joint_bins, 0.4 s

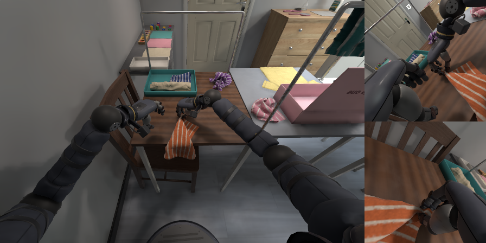R joints 48 20 -46 77 58 -57 -17, 643 -42 811, 11 13 -99, 62 76 17, 0, tips 16 43 122, 21 57 125, 4 57 124, -13 59 121, -28 56 109. L joints 32 30 -33 123 34 -72 18, 528 72 922, 28 -19 -94, -78 53 -34, 53, tips 15 -14 124, 21 -81 125, 4 -82 125, -12 -82 122, -27 -83 109. Torso joints 636. Base. Head -4 48. Camera 129 -5 1346, 67 -5 -74, -7 -100 0

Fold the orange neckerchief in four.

142 119 131 90 166 121 68 0 128 128 128 128 128 128 128 128 128 128 128 128 128 128 128 102 111 112 145 61 124 158 136 128 131 128 128 128 128 128 129 128 128 128 128 127 129 128 128 128 128 128 128 128
